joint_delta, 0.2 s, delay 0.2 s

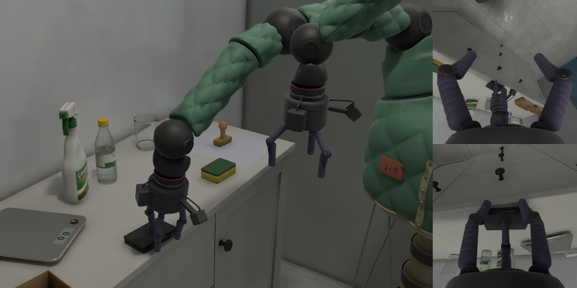R joints 1 76 6 44 -35 56 62, 721 -184 23, 5 -15 -99, 68 73 -7, 56. L joints -24 35 16 94 -26 47 44, 494 -18 208, 0 0 -100, 0 100 0, 102. Torso joints 287. Camera 1171 713 708, -50 -76 -42, -84 54 2

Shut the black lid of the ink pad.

R493473508524511503499498 L500499500501500500500500
